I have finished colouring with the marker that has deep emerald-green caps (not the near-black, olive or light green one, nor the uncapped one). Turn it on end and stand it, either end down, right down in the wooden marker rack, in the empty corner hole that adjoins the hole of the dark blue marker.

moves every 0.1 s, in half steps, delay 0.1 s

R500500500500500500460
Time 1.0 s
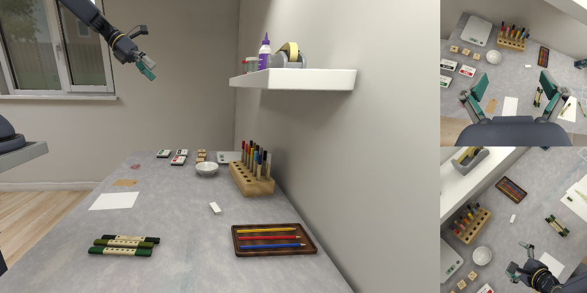C517 R444488435573568502531470410096e380418369

R502506495500500500460
R504516486501502502460
R509534471503504503500
R514552455505506507500
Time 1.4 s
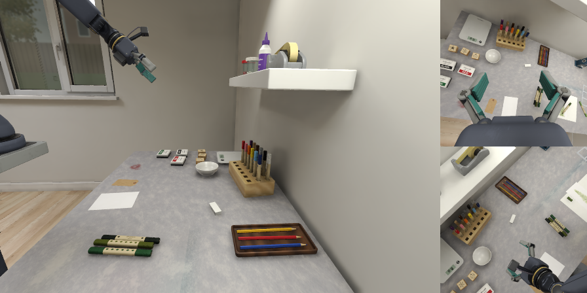C517 R445492431573569502530471409093e380418368

R518566441505510509460
R521574431505510509460
R520576430506510511460
R519576428508510510460
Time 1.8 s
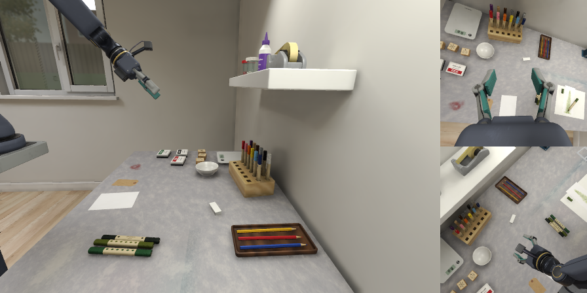C517 R450507417568574500525477406060e382418367

R519576428507510508466
R519576428505510509500
R521574427505510509500
R521574427505510509500
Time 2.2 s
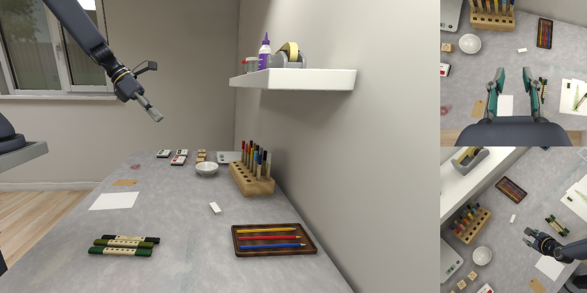C517 R455524401563578499519483403027e389420370

R519574426505510509500
R519574426505510509500
R519574426505510509500
R516574425507510508500
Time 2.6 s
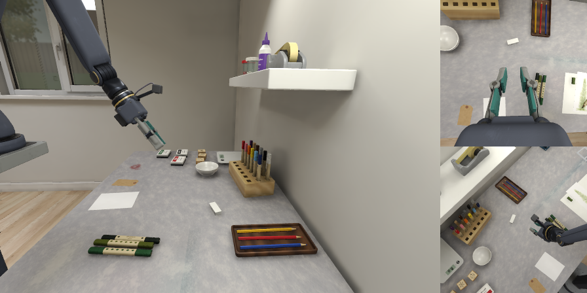C517 R459541384557582497512488401026e403425372

R510572425507510508500
R505572424505508509500
R498572422505508509500e586552419
R493570420506508506500e576558389
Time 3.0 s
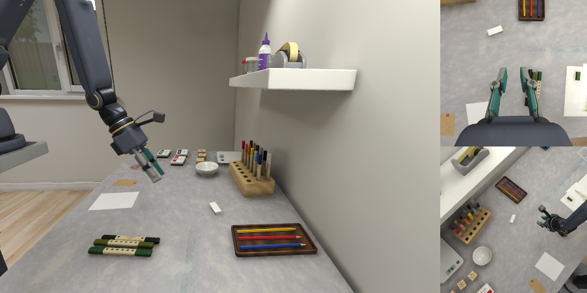C517 R460557367551586497506493400026e423435360

R487566420506508506500e560564373
R478564419505510509500e538566366
R469560422505510509500e517566365
R461552431505508509500e492566361
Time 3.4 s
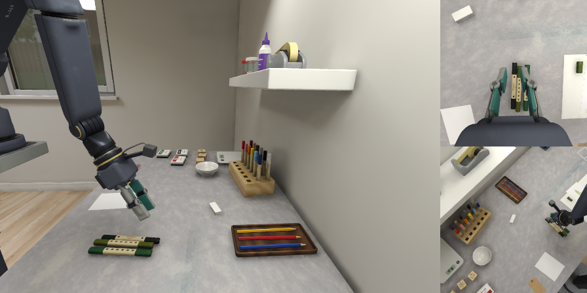C517 R456572350546589498499498400026e433449331

R463536447505506507500e476554381
R471522466503506503500e474536420
R483510483501504502500e484520459
hold
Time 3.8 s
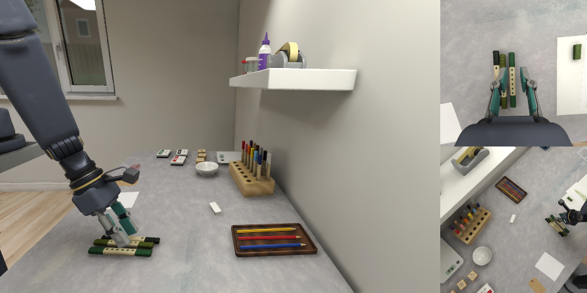C517 R450577342543590498495500400026e428458312

R497500499
hold
hold
R496504499
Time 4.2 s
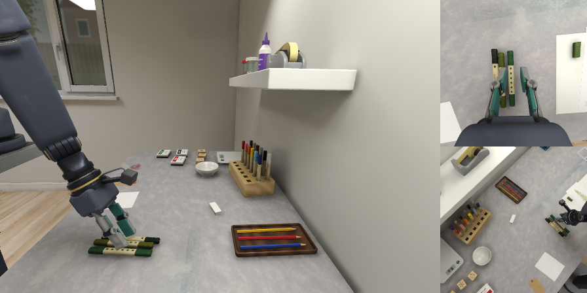C517 R449577342542591498495500400026e428458312

R487510500e497518480
R479518501e493538462
R475526502e489558449
R480530503e487562450
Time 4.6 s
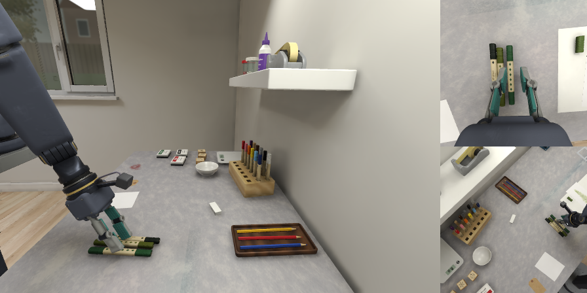C517 R445581342542591498495500400026e427466304

R487526500e488552460
R496518499e491534475
R500510500e495518487
R500504494e486510484
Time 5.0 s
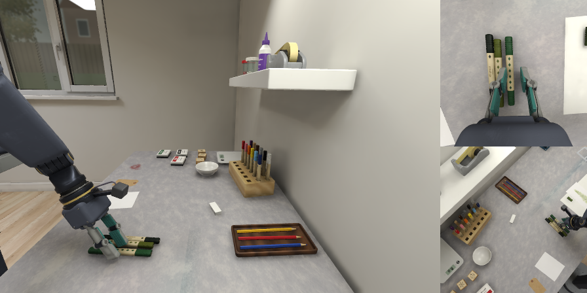C517 R444585342542591498495500400026e425474298

R498502482e471506472
Re477508476
R501506502
R501510510
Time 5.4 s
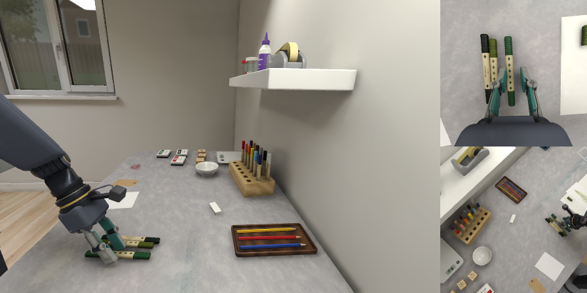C517 R444586340542591498495500400026e422476294

R500510506
R499506503
R500502500
hold
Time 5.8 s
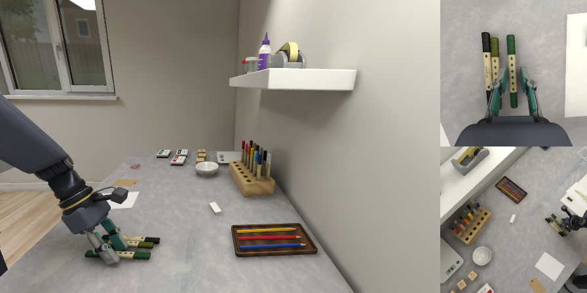C517 R444587341542591498495500400026e423479295

R500500500500500500474
hold
hold
hold
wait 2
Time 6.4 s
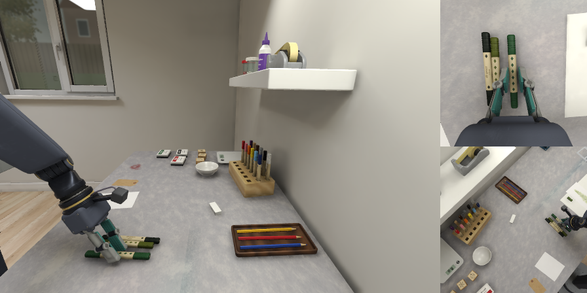C517 R444587341542591498495500400015e423479295

hold
hold
R502498499
R504488499
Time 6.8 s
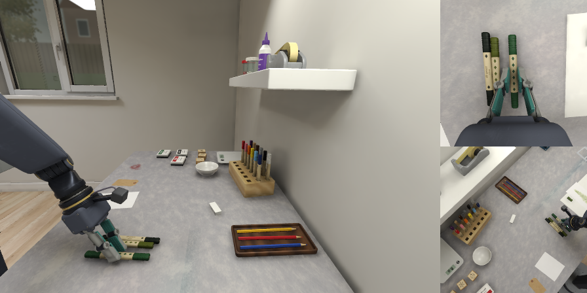C517 R444587341542591498495500400014e423478295

R508476499
R517460500
R527452499
R525462498
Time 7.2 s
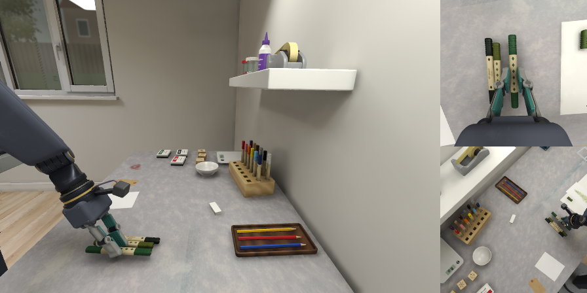C517 R446581341542591498495500400014e422467298

R519476500
R511490500
hold
hold
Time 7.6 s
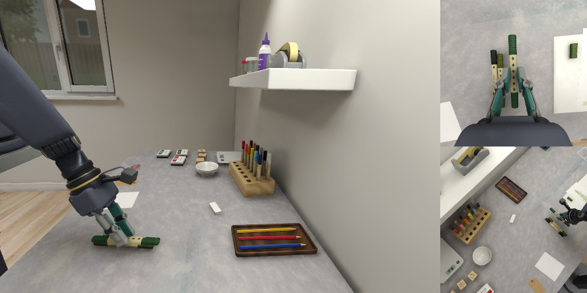C517 R450576341542591498495500400014e421463301

R500498500500502500500
R503496503504506499500
R509492507508512497500
R518484515513524494500
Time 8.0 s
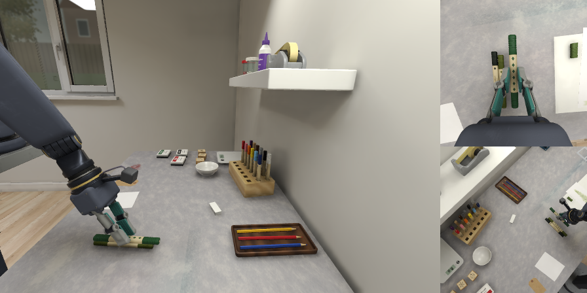C517 R451575342543590498490503401014e421463300

R528476526519538489500e504504501
R540472541529548486500e508512499
R554466551536556481500e510528492
R563464559540558482500
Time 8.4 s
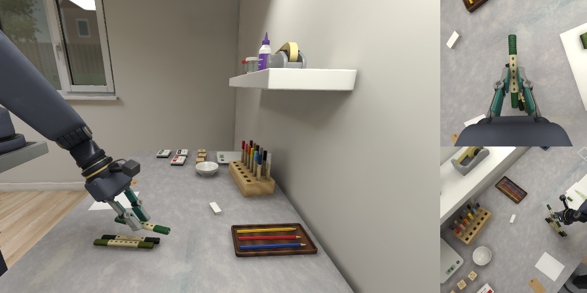C517 R460569350552586500458525413014e422466300

R567466564545558482500
R569470565547556482500
R572472568547554484500
R573472570550550485500e536576511
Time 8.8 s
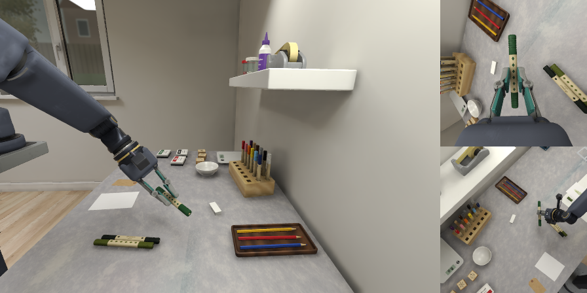C517 R475562365562578503433556451014e429478300

R573476570550548485500e535582515
R573478570552548486500e536584524
R573480570553546488500e535582532
R574482572555542487500
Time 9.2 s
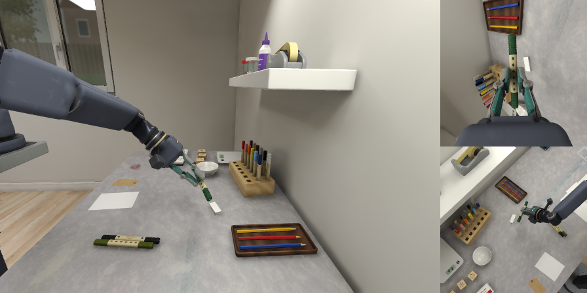C517 R491557380571570508430571503014e437496306

R573486570557542488500
R575488569562542489500
R572492568562540489500e525554553
R569494565564538490500e527518554
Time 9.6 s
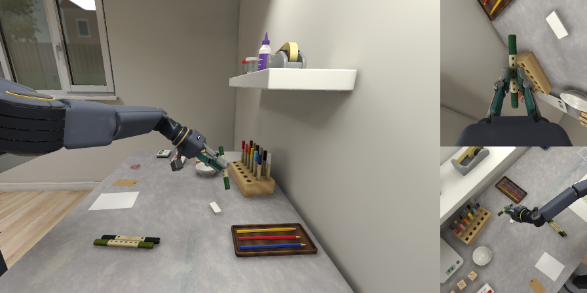C517 R507555396579560513444561556014e443511317

R565496560567534492500e527496552
R561500553566530494500e523494547
R552502547562528495500e520488546
R539504539552522497500e526444550
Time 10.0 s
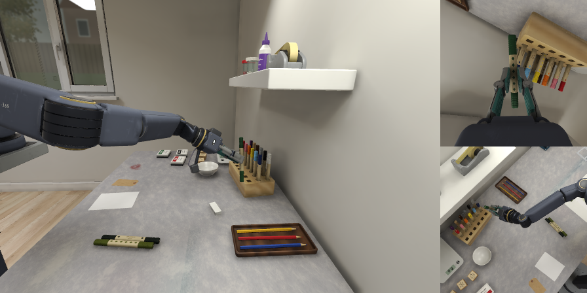C517 R520555408585549519465526590014e448510328

R527508529542514498500e527388565
R516512522532510500500e522358594
R509510514522508503500e506360621
R513494500515508501500e493390606
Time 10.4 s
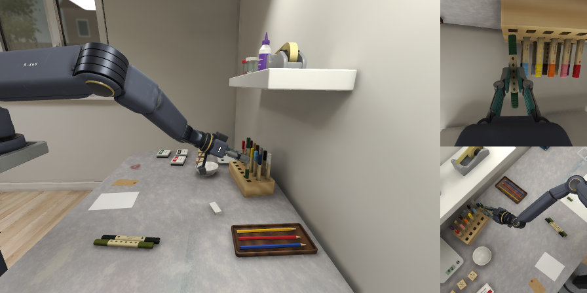C517 R524557413587543523473503596014e452484348

R511486494e492444556
Re496484514
R499502498
hold
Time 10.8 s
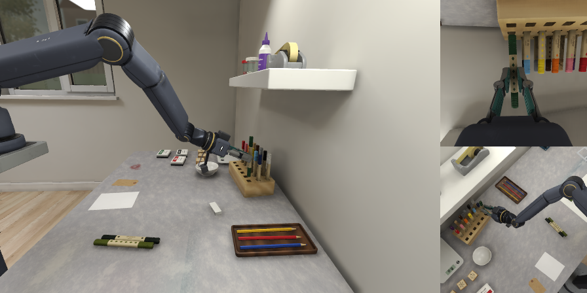C517 R525555412588543522475500597014e451477355

R500502500500502500500
R501506502502508499500
R501510502502510499500
R500514500
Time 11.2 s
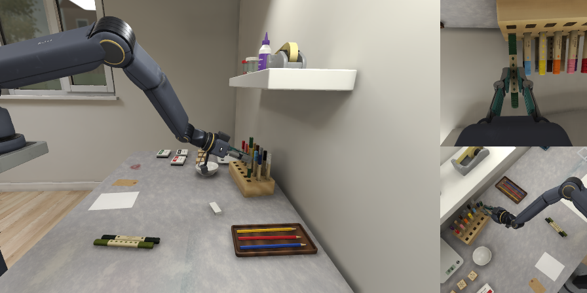C517 R526557413589542519480499598014e451478357

R502518499
R500520500
R500522500
R500524500e502514512
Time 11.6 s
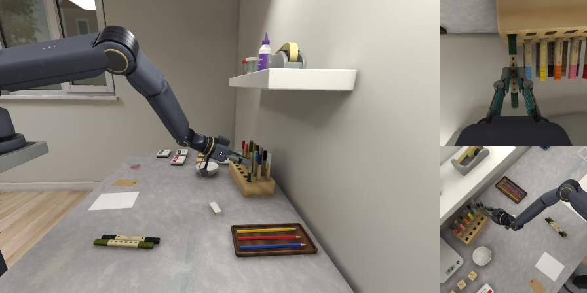C517 R526561412589542518480499598014e452482357

R498530501e500504532
R498534501e494494561
R500534500e489490578
R500530500e486494575
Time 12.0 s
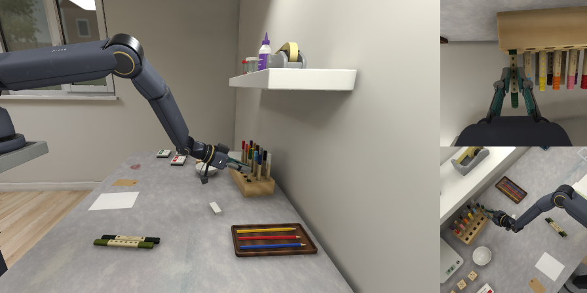C517 R526568413589542519480499598014e451482369

R502522499e488498562
R499516498e490502544
R500510500e494502525
R500506500e498502511
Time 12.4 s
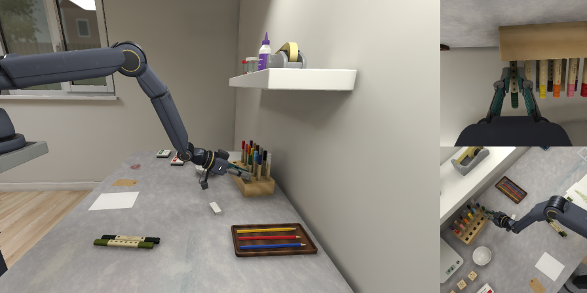C517 R526572413589542519480499598014e449482379

hold
hold
R500502500498500501515
hold
hold
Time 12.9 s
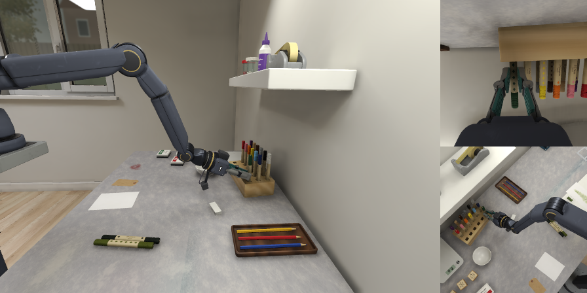C517 R526572413589542518480500598014e448482379

R499502498501500502500
hold
hold
hold
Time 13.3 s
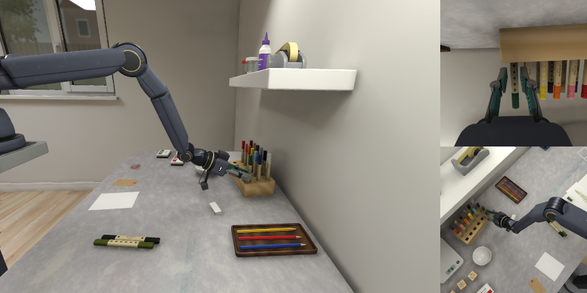C517 R526572412588543518480499598030e448482379

hold
R496498501
R489496498
R475490496e493480511
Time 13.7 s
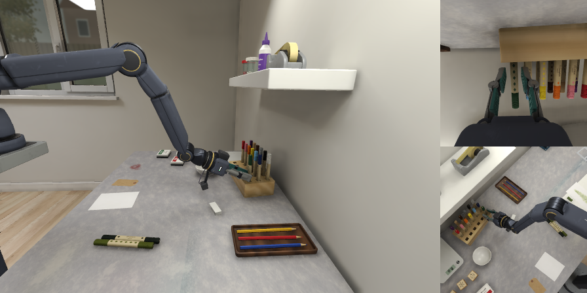C517 R525572412588543518480499598030e448481379

R461480492e488464513
R450472490500500500522e489456498
R445464487e495454472
R445460489500500500530e498458456
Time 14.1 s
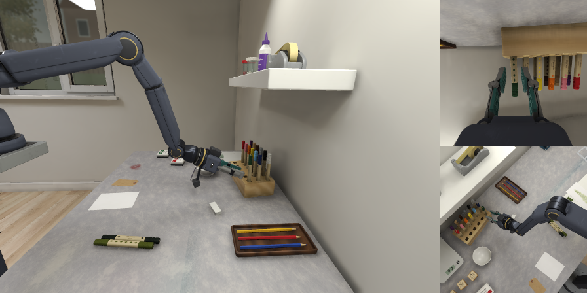C517 R516567410588543519480499598030e446472378

R452458489e498462452
R461462492e498470456
R475472496e499482466
R489484498e500492481
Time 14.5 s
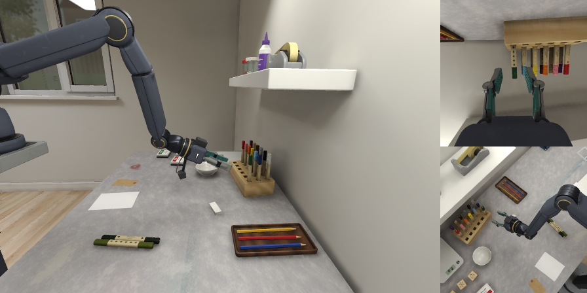C517 R506559408588543519480499598053e446465369

R496494499
hold
hold
hold
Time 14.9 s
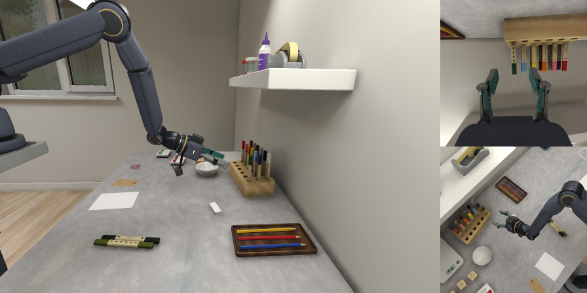C517 R505557408588543519480499598060e446465368

hold
hold
hold
hold
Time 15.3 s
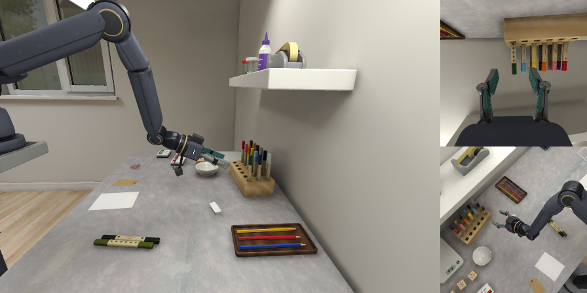C517 R505557408588543519480499598060e446465368

hold
hold
hold
hold
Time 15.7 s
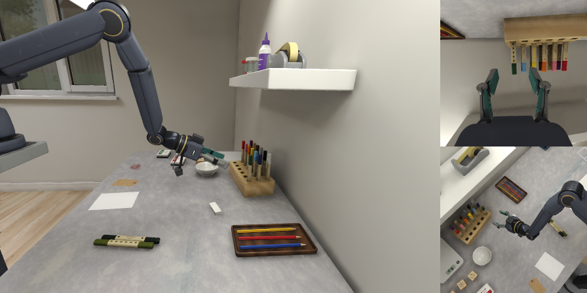C517 R505557408588543519480499598060e446465368

done
